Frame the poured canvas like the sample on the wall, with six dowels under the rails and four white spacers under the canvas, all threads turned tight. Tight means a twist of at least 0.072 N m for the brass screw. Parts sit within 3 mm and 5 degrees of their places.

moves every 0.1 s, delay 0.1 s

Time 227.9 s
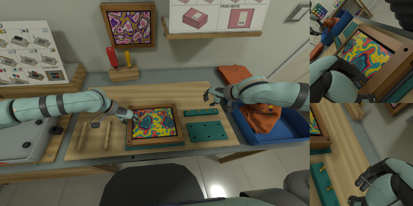C555 R561615330510599504451502587019t513525604i518556605m503556605e627550272 L471627311501600500400501493020t513478605i518445606m503445605e385565279

R463528495503493493500 Lt500503500i500495500m500495500
R469524496503494494500
R482515497502497496500 L500496499m500498500
R494506498 L498493499500499500500
R500501498 L486490500500493500500
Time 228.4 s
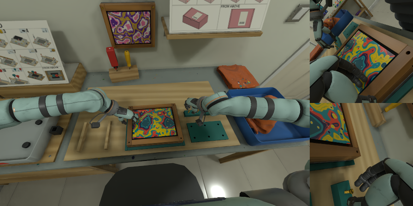C555 R547628329520598509443504582021t513523605i518556606m503556606e620565282 L471626311501600500400501492028t513481605i518440606m503441605e385564278

L474487502500485500500e482482482
R500498499 L468486502500482500500
L467487502500482500500
L467487503500482500500
L467487503500481500500
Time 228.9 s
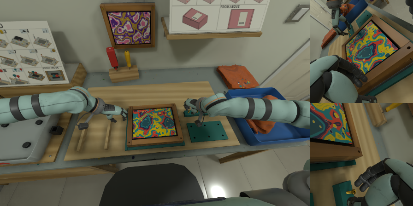C555 R547628329520598509443504582021t513523605i518556606m503556606e620565282 L456620313501600500407501465028t513481605i518440606m503441605e374554266

L467487503500481500500
L467487503500482501500
L467487502500482501500
L468487503500482500500
L468486503500482500500
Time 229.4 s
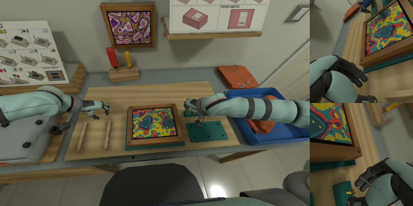C555 R547628329520598509443504582021t513523605i518556606m503556606e620565282 L436613315501600501427501432028t513481605i518440606m503441605e368544252

L467487503500482500500
L467487503500481500500
L468486503500481501500
L468486503500482501500
L468487503500482500500
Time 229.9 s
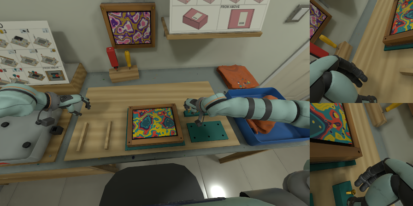C555 R547628329520598509443504582021t513523605i518556606m503556606e620565282 L418606317500600500455501410028t513481605i518440606m503441605e367536241

L472488502500484500500
L478490501500487501500
L487494501500493501500
hold
L500499499500500500500
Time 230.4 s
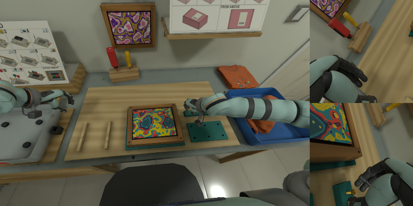C555 R547628329520598509443504582021t513523605i518556606m503556606e620565282 L408603319500600500473500404028t513481605i518440606m503441605e367532236

hold
R500499499t500503500i500495500m500496500
R500503500t500506500i500493500m500494500
R500507502i500493500m500494500
R500508501t500505499i500492499m500494499
R500507500t500505499i500492499m500494499
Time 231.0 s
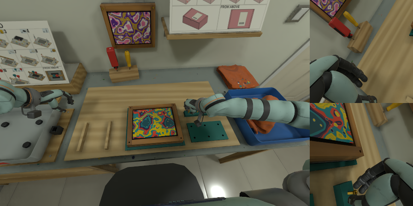C555 R547630330520598509443504582010t513528605i518549606m503551606e619567282 L408603318500600500473500404028t513481605i518440606m503441605e367532236

R500504499t500504500m500494500
R500502499i500496500m500495500
Rt500503500m500496500
R501499499t500504500
Rt500505500
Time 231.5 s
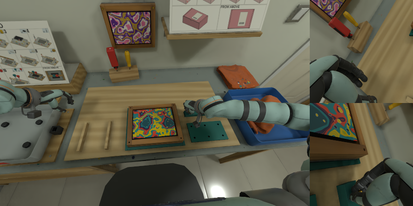C555 R547633330520598509443504582000t513532605i518542606m503543606e619568282 L408603318500600500473500404028t513481605i518440606m503441605e367532236

R500498499t500502499i500497499
R500492499t500504498i500495498m500497498
R500485499
R500483499t500505499i499496499m500496499
R498483499t500505499
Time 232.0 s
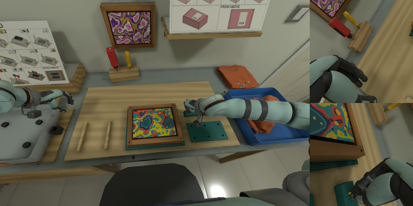C555 R546629330520598509443504582000t513534604i518540605m503542605e619566282 L408603318500600500473500404028t513481605i518440606m503441605e367532236

R485482500t500503499i499497499m501498500
R469483501t501504499e480503524
R458486502i500497499e470508532
R452490502
R450495501
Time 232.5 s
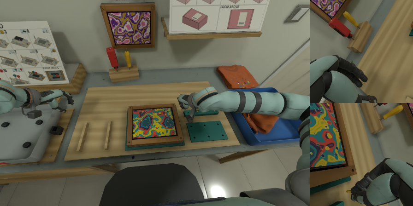C555 R529621331520598509443504582000t511533605i518539605m504541605e607568295 L408603318500600500473500404028t513481605i518440606m503441605e367532236

R450497501
R451499500m500498499
R451499500
R450498501t502505499 L501498499
R450498502t502506498i499496498
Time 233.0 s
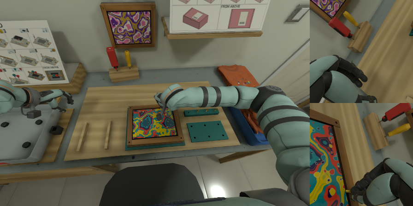C555 R502620332520598509443504582000t511534605i518539605m504541605e581575308 L408603318500600500473500404028t513481605i518440606m503441605e368532236

R451499501
R452499501t502506498
R453498501
R455498501e455497501
R465499501
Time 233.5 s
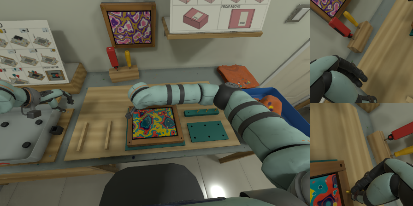C555 R477621333520598508443505582000t511534604i518540605m504541605e554575311 L408603318500600500473500404028t513481605i518440606m503441605e368532236

R476498501m500498499
R489498500
Rt502504499i500496499
hold
hold
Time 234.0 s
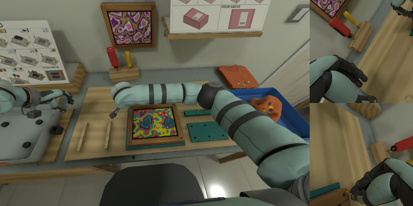C555 R468621333520598509443504582000t512534604i518540605m504540605e548575310 L408603318500600500473500404028t513481605i518440606m503441605e368532236

hold
hold
R501500499498500497500
R501501499496500495500
R501501498496500494500
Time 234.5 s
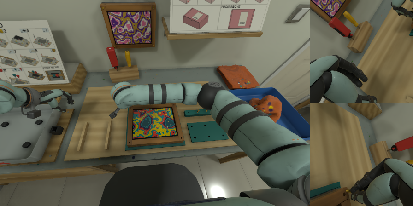C555 R468621333523597507443507582000t512534604i518540605m504540605e546574310 L408603318500600500473500404028t513481605i518440606m503441605e368532236

R502500498497500495500
R501499499498500497500
R501499499
hold
hold
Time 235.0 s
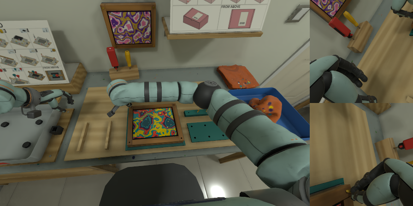C555 R469622333529596503444514582000t512534604i518540605m504540605e544574310 L408603318500600500473500404028t513481605i518440606m503441605e368532236

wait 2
R501499500501500500500
R501500500502500499500
R502500500
R502500500
R502500500
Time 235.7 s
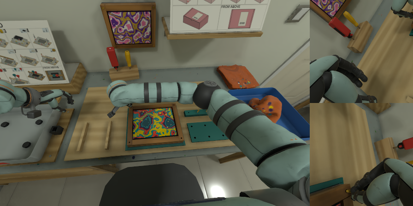C555 R469623333530595504444514582000t512534604i518540605m504540605e544574310 L408603318500600500473500404028t513481605i518440606m503441605e368532236

R501500500
R501501499
R501502498
R501504498
R501505499
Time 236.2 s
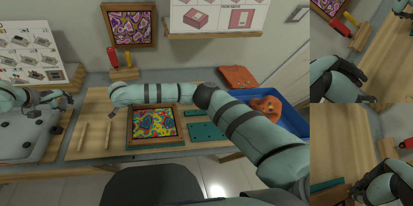C555 R469624333530595504444514582000t512534604i518540605m504540605e544575309 L408603318500600500473500404028t513481605i518440606m503441605e368532236

R501504499
R501503499
hold
R501500499
R501500499
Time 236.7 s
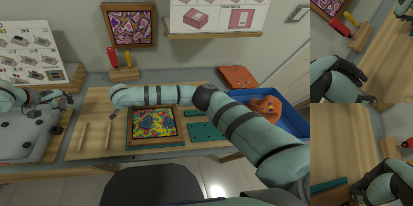C555 R469627333530595504444514582000t512534604i518540605m504540605e544576309 L408603318500600500473500404028t513481605i518440606m503441605e368532236

hold
hold
hold
Rt501503499i499498499m500500499
R501497499t501497500i500505501m500507500
Rt501491500i501513501m500512501
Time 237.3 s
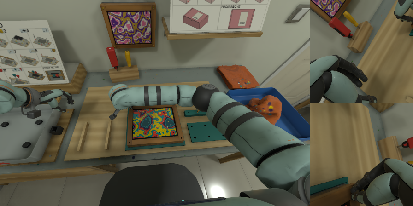C555 R469627333530595504444514582000t512533604i518541605m504542605e544576309 L408603318500600500473500404028t513481605i518440606m503441605e368532236

Rt501489500i500511500m500515502
Ri500513500m500511500
R501498500i499509500
R501496499i499505500m500502499
R500494498i500501500
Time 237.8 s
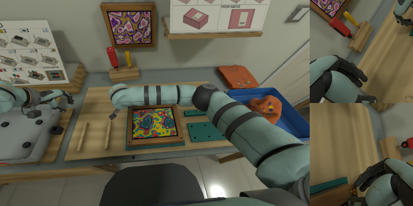C555 R469626333530595504444514582021t512523604i518557605m504557605e544576309 L408603318500600500473500404028t513481605i518440606m503441605e368532236

R499494498
R499494498
hold
hold
hold
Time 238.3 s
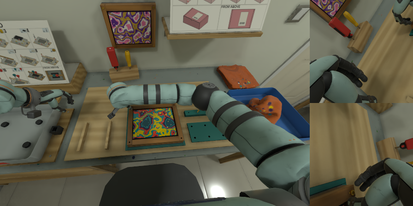C555 R468624333530595504444514582022t513522604i518556605m504557605e543575309 L408603318500600500473500404028t513481605i518440606m503441605e368532236

R501498499
R504496499
R520495499501500501500
R538495498
R550497498500500501500
R555499497500500502500
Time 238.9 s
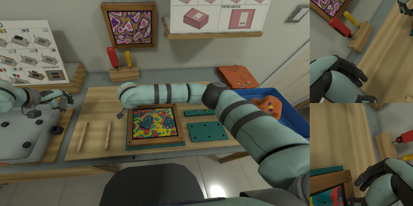C555 R482623333528596505444512582022t513522604i518556605m504557605e558575311 L408603318500600500473500404028t513481605i518440606m503441605e368532236

R557501497501500502500
R557502497e556497491
R557501497500500501500e556494487
R557501497500500501500e556493481
R557501498500500501500e555492477
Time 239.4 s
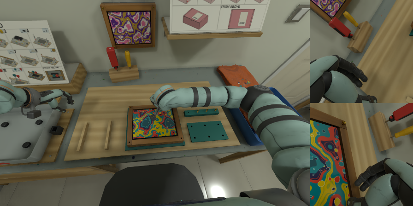C555 R515624332524597507443508582022t513522604i518556605m504557605e589574305 L408603318500600500473500404028t513481605i518440606m503441605e368532236

R557501498501500502500e552489473
R557502497
R556501497500501501500
R556501497500501501500
R555501497501500502500
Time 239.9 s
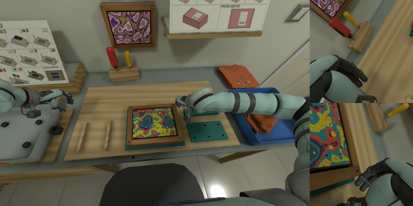C555 R542625331521597508443506582022t513522604i518556605m504557605e616565287 L408603318500600500473500404028t513481605i518440606m503441605e367532236

R549503498
R541504498
R524504499500500500500
R508503499
hold
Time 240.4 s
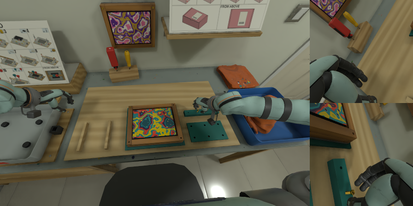C555 R559628330520598509443504582022t513522604i518556605m504557605e626558274 L408603318500600500473500404028t513481605i518440606m503441605e367532236

hold
R500499499
R500499499
R500500499t500503500i500498500m500498500
R499503501t500505500i500495500m500495500
R498507502t500505500
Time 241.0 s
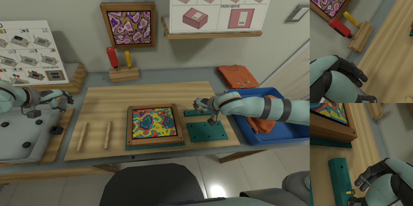C555 R559628331520598509443504582019t513524604i518555605m504556605e625559275 L408603318500600500473500404028t513481605i518440606m503441605e367532236

R499508500t500504500i500495500m500495500
R500506499t500504500i500495500m500495500
R500504499t500504500i500495500m500495500
R500502499t500504500i500495500m500495500
Rt500504500i500494500m500495500
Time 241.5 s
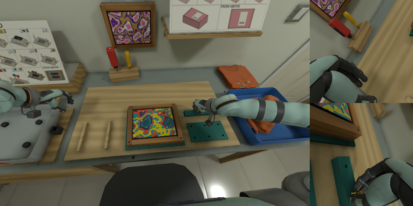C555 R559632331520598509443504582005t513530604i518548605m504548605e625561275 L408603318500600500473500404028t513481605i518440606m503441605e367532236

Rt500504500i500495500m500495500
Rt500505500
R501498499t500503499i499496499m500499499
R501492499t500504498i499495498m500499499
R500486499t500504498
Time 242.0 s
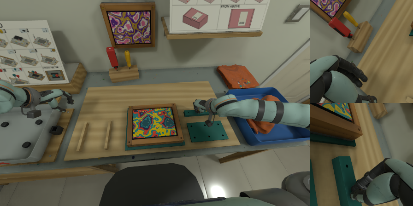C555 R559631331520598509443504582000t513535604i518541605m504544605e625561275 L408603318500600500473500404028t513481605i518440606m503441605e367532236

R500483499t500504499m500497500
R497483498
R482486493
R467489488i500497499m500498499e487510519
R457489483e480516526
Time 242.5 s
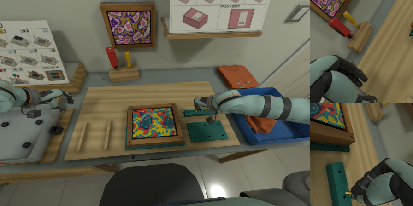C555 R554625329520598509443504582000t512535604i518541605m504542606e623560279 L408603318500600500473500404028t513481605i518440606m503441605e367532236

R452489481t501505499e474521530
R450491480e468524532
R450493478t501505498i499496499e462525532
R451496477t502505498m500498499e457525531
R452498476i499495498e452524528
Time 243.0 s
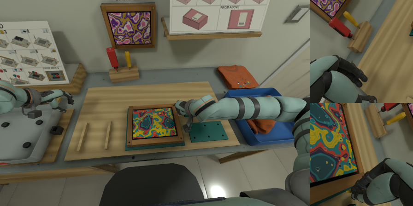C555 R524621317520598509443504582000t511535604i518541605m503542605e604573296 L408603318500600500473500404028t513481605i518440606m503441605e367532236

R453499476e448522524
R453499475t502506498e444520521
R453499474500500501500e442517516
R453498474
R454498473
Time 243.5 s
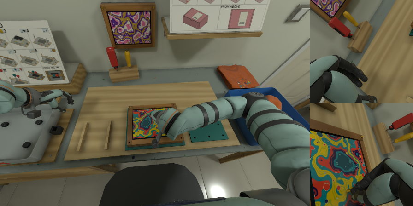C555 R498621304520598509443504582000t511535604i517539604m503541605e573583306 L408603318500600500473500404028t513481605i518440606m503441605e368532236

R455499472
R456498472
R459498473e445495498
R468498477e456486500
R478498483e470489498
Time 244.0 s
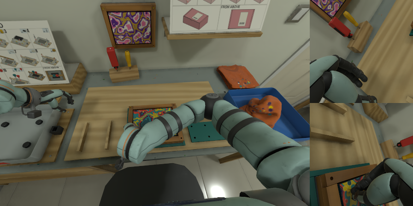C555 R477621291520598509443504582000t511535604i517539604m503541605e543582307 L408603318500600500473500404028t513481605i518440606m503441605e368532236

R490498491
R498499497
hold
hold
R501499499498500497500
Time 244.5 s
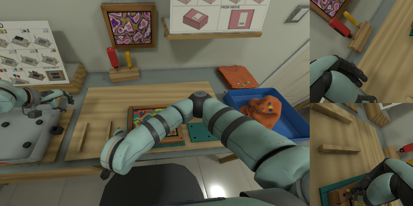C555 R472621288519598509443504582000t511535604i517539604m503541605e540581306 L408603319500600500473500404028t513481605i518440606m503441605e368532236

R501500498496500493500
R502501498495500492500
R502501498495500493500e492488503
R502499499497500495500
hold
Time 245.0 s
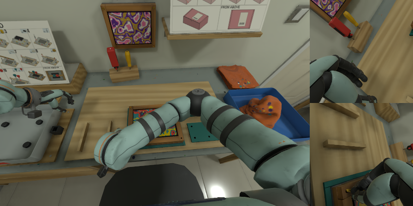C555 R473622287531595502444517581000t511535604i517539604m503541605e536576307 L408603318500600500473500404028t513481605i518440606m503441605e368532236

R501498499
hold
R501499499
R501500499
R501501500
R501501500
